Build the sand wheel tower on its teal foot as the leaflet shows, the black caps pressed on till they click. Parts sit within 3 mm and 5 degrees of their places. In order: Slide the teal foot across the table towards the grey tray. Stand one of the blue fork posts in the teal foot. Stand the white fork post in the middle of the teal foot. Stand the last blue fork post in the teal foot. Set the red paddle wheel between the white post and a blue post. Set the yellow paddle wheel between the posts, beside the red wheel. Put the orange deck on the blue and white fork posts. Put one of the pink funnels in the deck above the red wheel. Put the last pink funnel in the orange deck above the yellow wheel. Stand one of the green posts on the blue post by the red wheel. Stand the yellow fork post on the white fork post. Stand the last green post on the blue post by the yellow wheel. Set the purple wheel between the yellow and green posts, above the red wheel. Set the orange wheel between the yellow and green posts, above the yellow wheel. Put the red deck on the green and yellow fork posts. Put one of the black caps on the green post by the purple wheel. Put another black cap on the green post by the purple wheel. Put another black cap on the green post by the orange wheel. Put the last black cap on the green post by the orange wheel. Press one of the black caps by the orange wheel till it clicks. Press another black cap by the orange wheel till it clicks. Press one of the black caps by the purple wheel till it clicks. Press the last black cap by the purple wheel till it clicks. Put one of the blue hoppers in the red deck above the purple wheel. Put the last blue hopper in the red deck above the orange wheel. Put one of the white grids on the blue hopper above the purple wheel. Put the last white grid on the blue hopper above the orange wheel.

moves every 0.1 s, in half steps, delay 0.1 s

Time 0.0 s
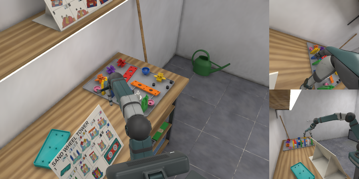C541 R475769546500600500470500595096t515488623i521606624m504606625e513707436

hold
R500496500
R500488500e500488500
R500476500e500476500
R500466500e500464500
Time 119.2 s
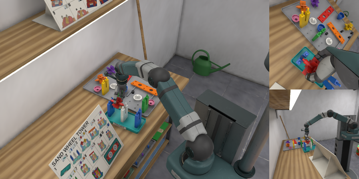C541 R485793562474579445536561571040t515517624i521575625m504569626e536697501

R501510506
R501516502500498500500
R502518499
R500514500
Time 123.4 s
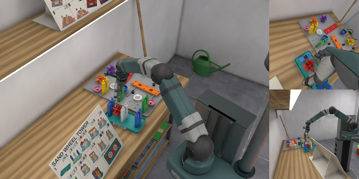C541 R484783560484586452506550586074t515502624i521591625m504591625e539684493

R487462482517468506500
R488460479519468505500
R488460479518468503500
R488462479518468503500
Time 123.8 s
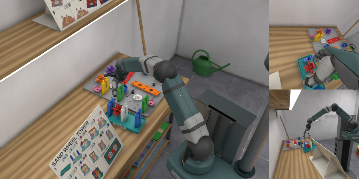C541 R482776557490591459486539591074t515502624i521591625m504591625e541678488

R487462482518468503500
R488462479520468502500
R488462479520470502500
R488462479519470500500
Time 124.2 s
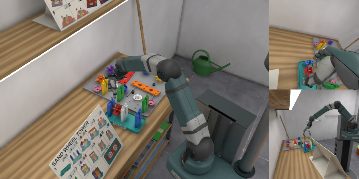C541 R479768554497596471464526590074t515502624i521591625m504591625e543671482

R488462479521470499500
R488462479522470501500
R489462478523470500500
R489462478522470498500
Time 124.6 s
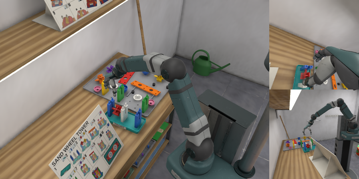C541 R477760550502599486444512582074t515502624i521591625m504591625e546665475

R489464478522472498500
R489464478523472500500
R491464477525472499500
R491464477522474498500
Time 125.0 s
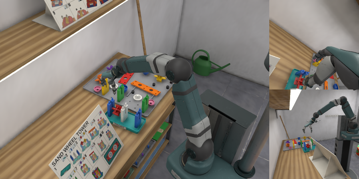C541 R475752546503600504428499569074t515502624i521591625m504591625e550661468

R490466480521476497500
R492474486518482499500
R496484489512488500500
R497492495506494499500
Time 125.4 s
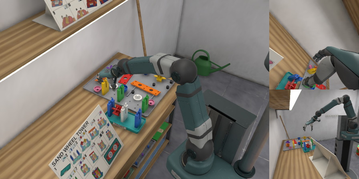C541 R474745543503598521417491555074t515502624i521591625m504591625e554657462

R498498497
hold
hold
R500500500
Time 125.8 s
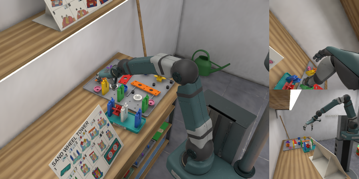C541 R473744542502597523415490552074t515502624i521591625m504591625e554657461

Rt499499500i499502500m500495499
Rt500494500i498507500m500475491
Rt500489499i496512499m501460473
Rt500488499i495511499m502462457
Rt500491499i496507499m502478464
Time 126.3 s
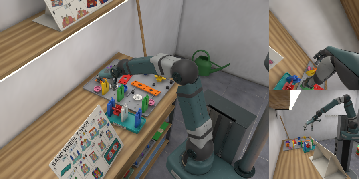C541 R473744543502597523415490552070t515497624i519598625m504565615e554657461

Ri498503499
Rm500498493
Rm500500494
hold
